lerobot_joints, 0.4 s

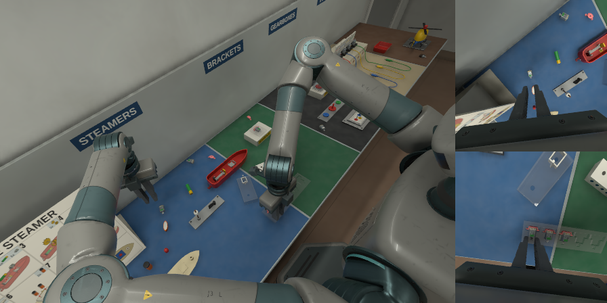R joints 112 0 -110 124 -78 61 116, 349 73 21, -7 0 -100, 0 -100 0, 17. L joints 118 44 -118 84 -70 84 7, 668 357 138, 0 0 -100, -46 -89 0, 17. Torso joints 570. Base. Camera 173 387 786, 51 -40 -76, -70 -70 -11
{"right_j1.pos": 111.5, "right_j2.pos": 0.2, "right_j3.pos": -109.7, "right_j4.pos": 123.8, "right_j5.pos": -77.9, "right_j6.pos": 60.6, "right_j7.pos": 115.8, "right_grip.pos": 13, "left_j1.pos": 117.7, "left_j2.pos": 44.2, "left_j3.pos": -118.4, "left_j4.pos": 84.3, "left_j5.pos": -70.0, "left_j6.pos": 83.9, "left_j7.pos": 6.7, "left_grip.pos": 13, "t1.pos": 570.0, "forward.pos": 0.0, "left.pos": 0.0, "turn_left.pos": 0.0}

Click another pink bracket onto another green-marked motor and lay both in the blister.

{"right_j1.pos": 114.5, "right_j2.pos": 3.4, "right_j3.pos": -104.2, "right_j4.pos": 121.9, "right_j5.pos": -70.9, "right_j6.pos": 65.5, "right_j7.pos": 104.6, "right_grip.pos": 34, "left_j1.pos": 115.9, "left_j2.pos": 44.5, "left_j3.pos": -118.7, "left_j4.pos": 85.1, "left_j5.pos": -71.2, "left_j6.pos": 82.0, "left_j7.pos": 7.3, "left_grip.pos": 13, "t1.pos": 570.0, "forward.pos": -0.2, "left.pos": -0.2, "turn_left.pos": 0.0}
